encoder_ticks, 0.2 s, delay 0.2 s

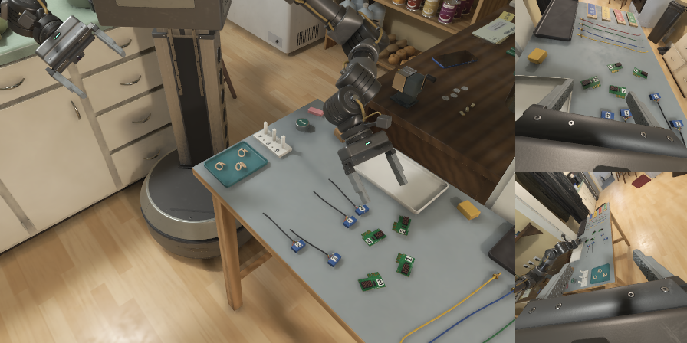R joints 66 37 -52 137 -56 -27 -49, 469 -23 1101, 43 83 -37, 73 -56 -39, 110. L joints 2 56 -4 107 -21 -62 -98, 548 598 880, 68 48 -56, 57 -82 0, 96. Torso joints 720. Camera 1165 385 1572, -68 -8 -73, -10 99 -1
2804,2467,1458,3609,1414,1743,1485,110,2072,2683,2008,3260,1805,1343,936,96,720

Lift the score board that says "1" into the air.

2803,2468,1459,3608,1415,1744,1483,110,2367,2606,1752,3019,1988,1229,875,62,720
